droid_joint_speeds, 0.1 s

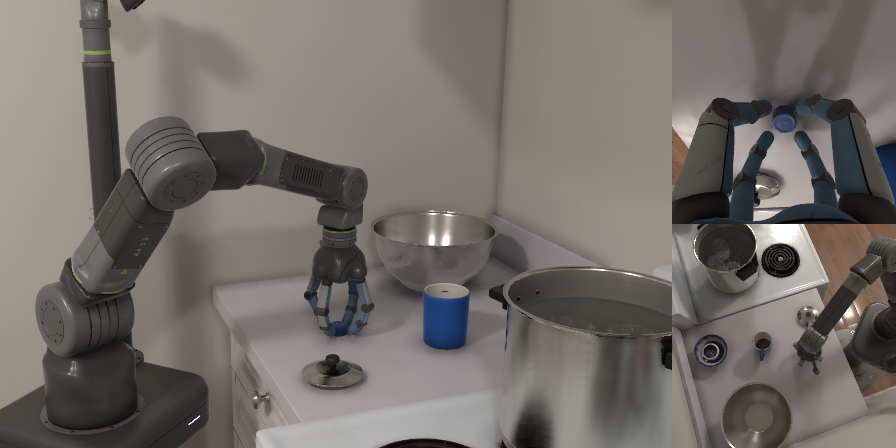R joints 18 36 83 109 142 -71 -98, 316 314 21, 0 0 -100, 100 -9 0, 44, tips 0 -30 147, 30 0 146, 0 30 147, -30 0 146. Camera 902 -965 603, -40 87 -27, 91 42 0

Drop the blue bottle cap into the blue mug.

[0.00, 0.00, 0.00, 0.00, 0.00, 0.00, 0.00, 0.85, 0.000, 0.047, 0.000, -0.042, 0.000, 0.000, 0.000, -0.044, 0.000, 0.042, 0.000, 0.000]
